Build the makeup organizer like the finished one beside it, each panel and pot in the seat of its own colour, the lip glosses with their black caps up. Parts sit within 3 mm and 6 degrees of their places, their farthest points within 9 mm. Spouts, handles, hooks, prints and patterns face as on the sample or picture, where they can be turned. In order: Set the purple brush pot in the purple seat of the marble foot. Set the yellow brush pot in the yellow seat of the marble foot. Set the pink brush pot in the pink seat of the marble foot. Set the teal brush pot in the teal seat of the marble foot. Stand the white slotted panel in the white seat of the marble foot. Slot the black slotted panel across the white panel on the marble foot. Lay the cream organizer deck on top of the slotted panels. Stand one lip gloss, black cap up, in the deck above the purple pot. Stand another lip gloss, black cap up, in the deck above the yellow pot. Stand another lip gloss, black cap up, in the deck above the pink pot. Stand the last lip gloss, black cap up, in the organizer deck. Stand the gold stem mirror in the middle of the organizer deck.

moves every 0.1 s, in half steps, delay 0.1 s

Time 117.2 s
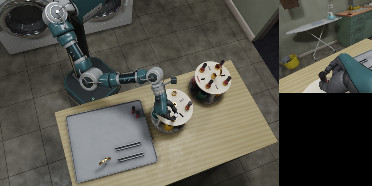C565 R561786354570568478466504406006t515532624i515561626m507545563r490543556l478542551e459781399

R498504504
hold
hold
R501502503
hold
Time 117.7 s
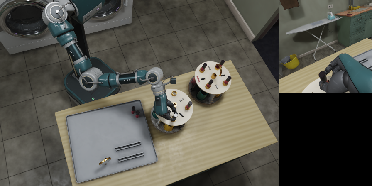C565 R561787354570568478466504406005t515532624i515561626m507545563r490543556l478542551e459781399

Rt502510497i502489496
R501500503t501504499i501496499
R501498503t500499500i500501500
Ri499502500
Rt499498500i499502500
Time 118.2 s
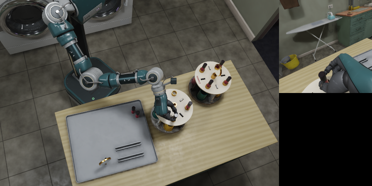C565 R561787354569569478466504406008t515530624i515562626m507545563r490543556l478542551e459781399

Rt500498500i500502500
Rt500494500i500507500m500500502r500499501l500499501
Rt500493500i500507500r500500503
Rt500495500m499499507r500499504l501498505
R498496504t500498500m499500506r500500505l500499503
Rm499500506r500498505l501499506
